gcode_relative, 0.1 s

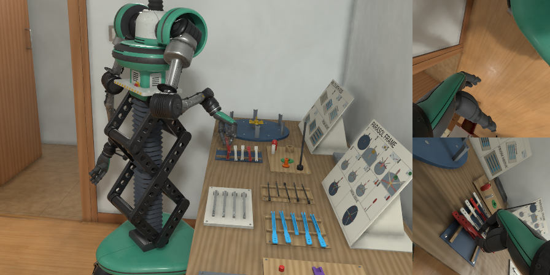R 218 -265 815, -20 -29 -93, 83 -56 -1, 0, tips 15 36 125, 16 57 126, 7 43 72, -10 40 63, -21 39 57. L -164 356 489, -84 -16 -51, -37 -53 76, 96, tips 15 12 123, 21 -106 124, 4 -106 125, -13 -107 122, -28 -104 102. Base. Camera -861 -1580 1426, 56 76 -33, 81 -58 4

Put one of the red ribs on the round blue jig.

T1 G91 G1 X25.0 Y-1.2 Z11.2 A-0.3 B0.2 C5.4 S0.0
T1 M100 (middle) 0.0 0.0 -0.9
T1 M100 (little) -0.5 1.0 -0.2
